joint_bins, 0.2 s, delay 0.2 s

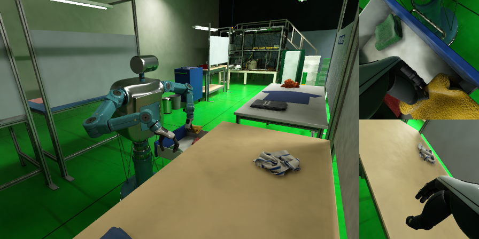R joints 66 61 -52 110 69 -66 13, 535 -264 923, 0 0 -100, 86 50 0, 47, tips 15 16 124, 21 78 125, 4 78 125. L joints 19 79 -48 133 55 -70 -34, 266 365 748, -1 58 -81, -2 81 58, 3, tips 14 -29 125, 21 -47 125, 4 -47 124. Torso joints 249. Base. Camera 1155 -978 1435, -57 75 -34, 81 59 -3

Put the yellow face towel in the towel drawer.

128 128 128 128 128 128 128 124 128 128 128 128 128 128 128 128 128 130 107 121 123 112 114 134 0 128 128 128 128 128 128 128 128 128 128 128 128 128
